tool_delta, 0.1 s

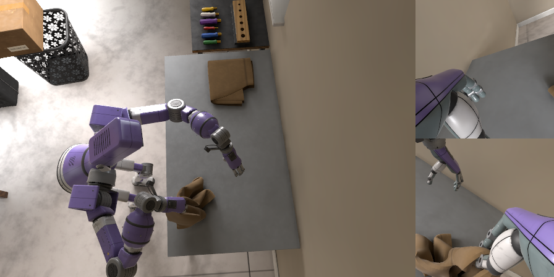R -155 1363 153, 4 100 0, 100 -4 -3, 0, tips 14 35 125, 21 49 125, 3 50 126, -13 47 122. L 87 1469 352, 2 100 -3, -61 3 79, 84, tips 15 3 124, 21 -97 125, 4 -97 125, -12 -98 122. Base. Camera 1627, -2 95 32, 100 2 0

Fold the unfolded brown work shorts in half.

R501485509506500500501t508547472i496472484m502486491r500500500 L528487513498500503501t500500500i500500500m500499500r500499500
